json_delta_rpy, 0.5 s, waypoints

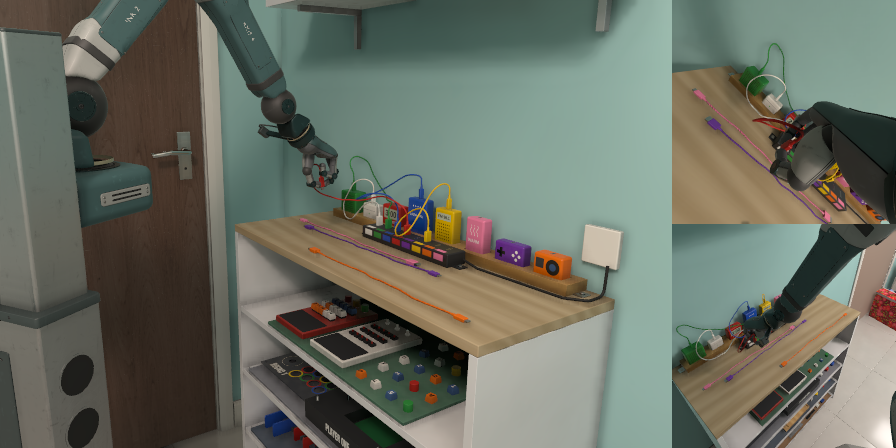R 555 -238 128, 8 -4 -100, 89 -46 9, 1, tips 18 35 107, 19 57 109, 7 45 62. Base. Camera -671 -816 376, 89 39 -24, 41 -91 1

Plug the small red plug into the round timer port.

{"arm": {"position": {"x": -74.2, "y": -72.7, "z": -22.9}, "rotation": {"roll": -2.0, "pitch": 1.7, "yaw": -7.7}, "grip": 0.00, "thumb": {"thumb_x": 1.4, "thumb_y": 11.0, "thumb_z": -5.5}, "index": {"index_x": 1.5, "index_y": -10.5, "index_z": -6.5}, "middle": {"middle_x": 0.0, "middle_y": -0.3, "middle_z": -0.6}}}
